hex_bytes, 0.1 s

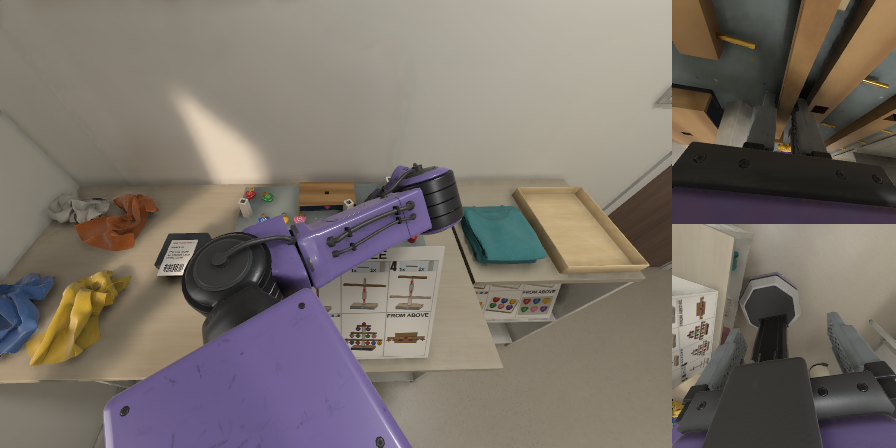R 377 319 -44, 0 100 0, 54 0 -84, 94. L 86 678 542, -50 86 -2, 4 0 -100, 21. Base. Head 57 52. Camera 710, 0 78 62, 100 0 0

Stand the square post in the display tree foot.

8008008008008008000008008008007F87FE7F4C77800800800800800
